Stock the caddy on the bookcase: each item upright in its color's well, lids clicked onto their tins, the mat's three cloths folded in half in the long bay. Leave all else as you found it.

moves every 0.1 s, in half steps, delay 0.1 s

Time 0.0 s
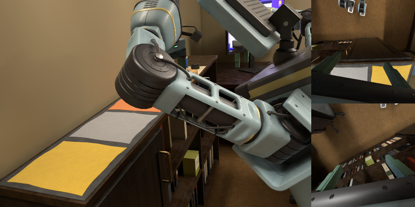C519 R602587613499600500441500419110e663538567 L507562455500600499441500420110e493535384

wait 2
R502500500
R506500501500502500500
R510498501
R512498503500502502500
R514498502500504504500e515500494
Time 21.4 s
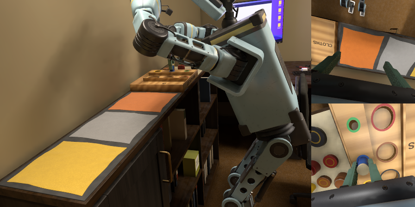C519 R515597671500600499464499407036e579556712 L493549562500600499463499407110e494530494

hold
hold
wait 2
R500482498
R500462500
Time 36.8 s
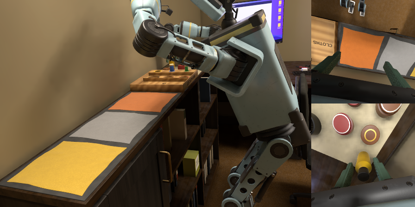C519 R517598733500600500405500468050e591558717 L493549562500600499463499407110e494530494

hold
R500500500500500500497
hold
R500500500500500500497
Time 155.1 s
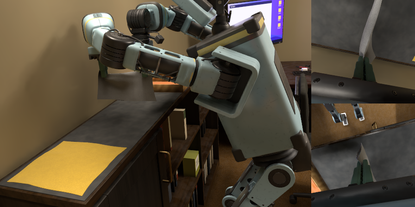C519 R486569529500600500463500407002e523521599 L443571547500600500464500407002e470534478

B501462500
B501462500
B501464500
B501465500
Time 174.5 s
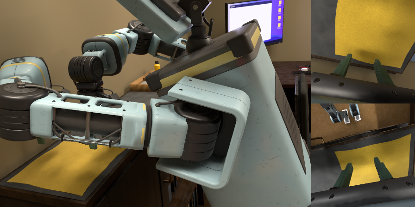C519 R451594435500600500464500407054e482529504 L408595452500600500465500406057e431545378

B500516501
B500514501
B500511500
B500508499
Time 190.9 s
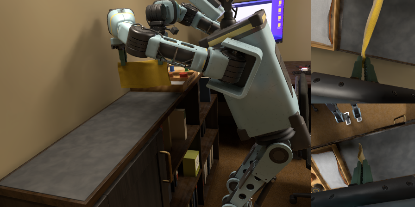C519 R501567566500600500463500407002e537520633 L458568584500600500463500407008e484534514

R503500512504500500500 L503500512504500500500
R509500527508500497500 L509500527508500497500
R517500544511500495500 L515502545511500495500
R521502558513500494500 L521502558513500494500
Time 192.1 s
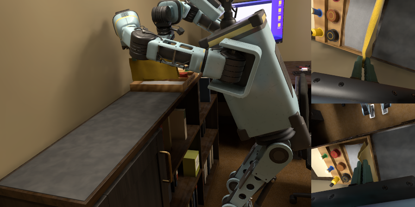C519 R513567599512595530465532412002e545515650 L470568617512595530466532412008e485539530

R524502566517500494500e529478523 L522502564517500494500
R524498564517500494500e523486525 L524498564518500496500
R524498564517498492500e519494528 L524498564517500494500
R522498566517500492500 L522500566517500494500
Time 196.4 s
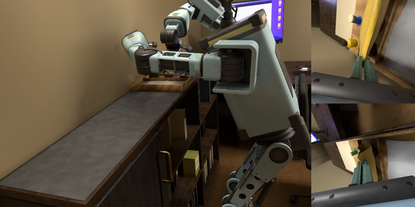C519 R526583634525573563474568432002e551512658 L483584651524574563473568431007e485558541

R491512473e488502483 L491512473496500502500
R491510473496500500500e486506482 L491512473496500502500
R489512473496500500500e486506482 L489514473496500500500
R489512473496500502500 L489512473496500500500
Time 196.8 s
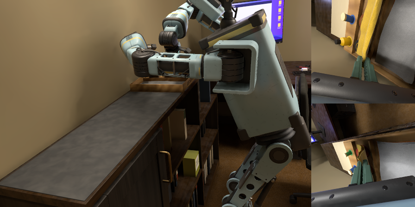C519 R524585628524575561473566430002e548513654 L480586645523575561473566430008e483559536

R491514473496500502500 L489512473496500502500
R491516475496500500500 L491518473494500503500
R491516475496500500500 L491516475
R491518475496500500500 L491516477496500500500
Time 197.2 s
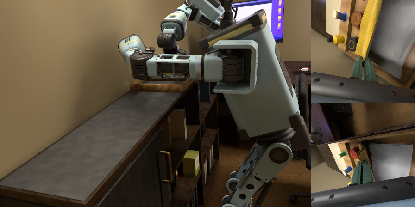C519 R522588622523577559472564428002e545515650 L478589639522578559472563428008e482560531

R491518475496500502500 L491516475496500500500
R491516475496500502500 L491516475496500500500
R491518475496500502500 L491518477496500502500
R491520477494500501500 L491520477494500503500
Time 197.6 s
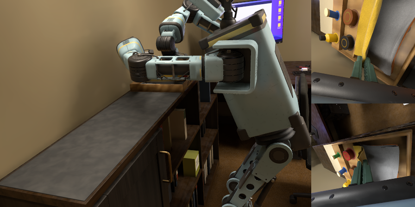C519 R520592617522579557471561426002e542518647 L476593634522579557472561426008e480561527

R491522479 L491522477
R493522479496500502500 L491522479496500500500
R493522479496500502500 L491522479496500500500
R494522481496500502500 L494522481496500500500e496500486
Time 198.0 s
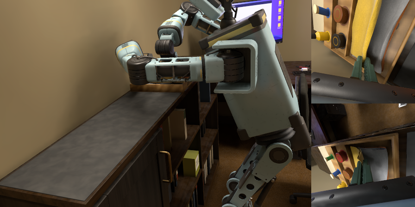C519 R518596612521581554471558424002e539521644 L474598629521581554471558424008e480563524

R494524485e490510485 L494524483496500500500
R494522487498500500500e493508489 L494520487
R495516489496500500500e495506495 L495516491498500502500
R497512494 L497514492
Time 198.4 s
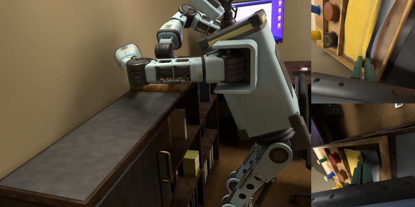C519 R516601609521582553470557423002e537523642 L473602626520582553471557423008e479564521

hold
R500502498
R500500498
hold
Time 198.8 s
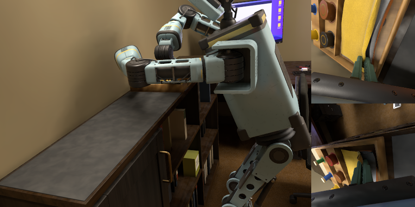C519 R516602608521583552470556423002e537523641 L473603625520583552470556423008e479564521

R500500500500500500512 L498500500500500500509
hold
hold
hold
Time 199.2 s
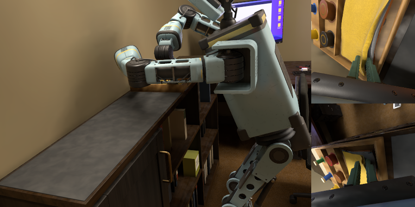C519 R516602608521583552470556423014e537523641 L472603625520583552470556423017e479564521

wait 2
R500496496 L500496496
R497490492 L499492492
R494484487 L496486486
R494482481 L494482481
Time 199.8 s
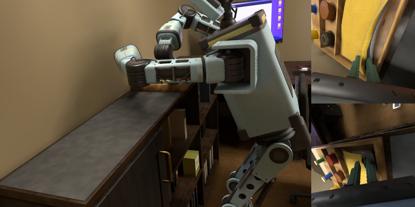C519 R516600607521583552470556423014e537523640 L472602623520583552470556423017e479564520

R493480479 L491478479
R491480479500500502504 L491478479498502500504
R492478481496500502500 L494478481496502500500
R494476481494500503507 L494478483496500500505
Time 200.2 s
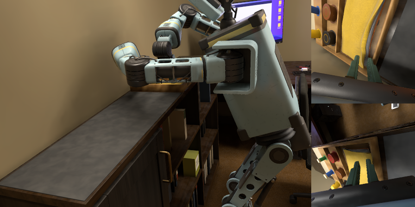C519 R514596602520584551470555422018e537522637 L470597619520584551470555422021e478561516

R494476483494500503500 L494476483494500501500
R494476483494500501505 L494474483494500503504
R494476483494500501500 L494476483494500503500
R492476483494500503504 L494478483492500503503
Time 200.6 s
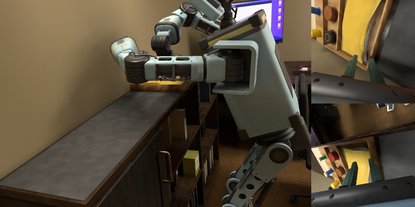C519 R513591598519586547469551420028e538520637 L469592615519586548469551420029e478558515

R492476483494500503500 L494476483
R494480485494500503500 L494478485494500501500
R497484488 L495484489
R497490492498500500500 L497490494496500502500
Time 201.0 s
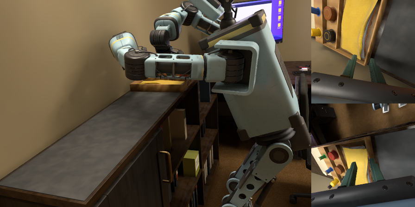C519 R511586595517588544468547418032e538519636 L468587612518588544468548418032e479554515

L500496496
hold
R500500500
hold
R500498500500500500504 L500500498500500500508
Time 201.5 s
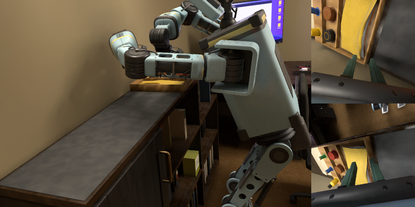C519 R511585594517588544468547418032e538519636 L468587611517588543468547418032e479554515

R500498502498500502500e506490503 L502494484496500500500
R500496502494500503506 L504486465490500503517
R500490502492500503500 L507476441483500506500
R500488504490500503511 L509472424477500509510e506460463
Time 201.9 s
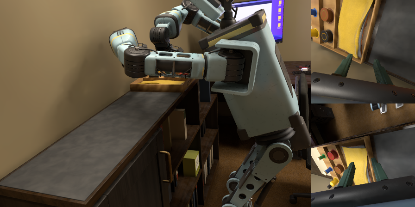C519 R511584595516590541468544416042e540517637 L468584604515592537467540414053e479551511

R501482508485500506500 L509468422477500509500e508458463
R501476512479500509518 L510472428479500507509e508466467
R501470522473500509500 L510478432481500506500e508476465
R502466534471500509518 L510478434483500506512e509478461
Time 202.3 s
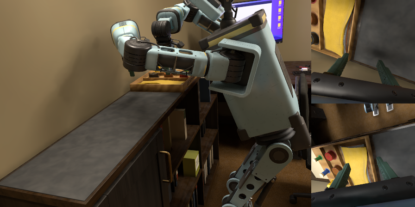C519 R511579597510596527465529411071e544515648 L470578588509597523465524409072e481543502

R506470552473500509500 L515482426484500504500e511478454
R508474568477500509511 L520482415484500504511
R511480575483500506500 L524482409485500506500
R511484575487500506510 L524482409485500506510
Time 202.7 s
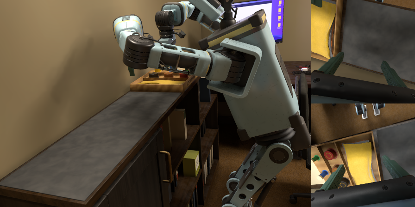C519 R513573611504599510464510407096e555517669 L474574571504599511464512407096e483539490

R510486569487500506500e552514568 L522486415484500504500
R509488561488500503504 L519488423486500504504
R508490547490500503500 L515490440488500503500
R504494532 L509492461492500501500
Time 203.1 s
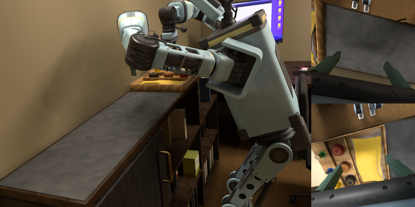C519 R515571624500600501464501407110e565520682 L478571554500600502464502407110e487538479

R502496516498500500500 L504496481
hold
hold
hold
B497500500
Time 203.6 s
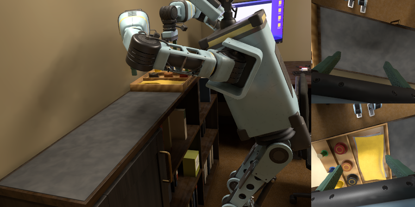C519 R515570626500600500464500407110e567521683 L478571552501600500464501407110e488538478

B487500500
R502500500 B472500500
B458500501
B448500501
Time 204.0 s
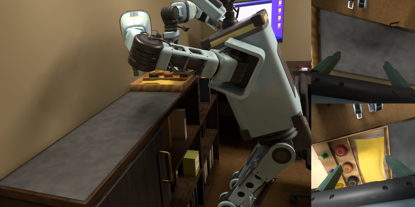C519 R521571624500600500464500407110e576521680 L484571549501600500464501407110e497538474

B442500501
B439500501
B440500501
B447500501
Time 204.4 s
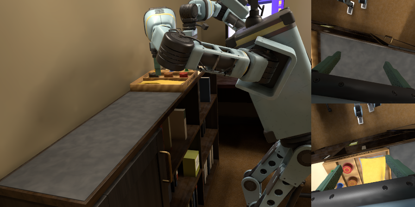C519 R546570614500600500464500407110e600521670 L509571539501600500464501407110e521538465

B455500501
B468500501
B482500500
hold
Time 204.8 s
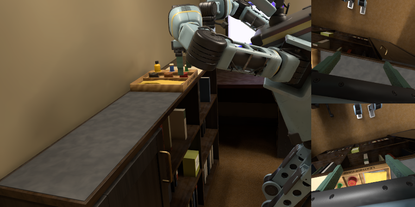C519 R563570607499600500465500406110e614521665 L526570532500600500465501406110e536538459

hold
hold
hold
hold
